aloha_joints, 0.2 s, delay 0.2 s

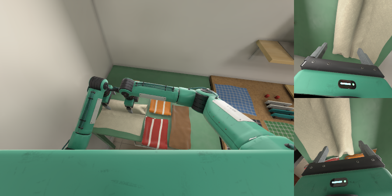R joints 57 5 -83 87 50 -92 0, 522 94 863, 13 -3 -99, 97 -18 13, 102. L joints 15 14 -12 106 18 -108 -83, 550 243 862, 15 -4 -99, -97 18 -16, 102. Torso joints 725. Base. Head 0 55. Camera 127 1 1505, 57 0 -82, 0 -100 0
[0.265, 0.247, -0.211, 1.857, 0.315, -1.890, -1.457, 0.93, 1.001, 0.079, -1.450, 1.511, 0.865, -1.601, -0.001, 0.92, 0.725, 0.000, 0.000, 0.000, 0.000, 0.961]

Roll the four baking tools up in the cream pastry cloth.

[0.279, 0.241, -0.238, 1.768, 0.304, -1.859, -1.460, 0.93, 0.971, 0.073, -1.446, 1.431, 0.882, -1.546, -0.060, 0.92, 0.725, 0.000, 0.000, 0.000, 0.000, 0.961]
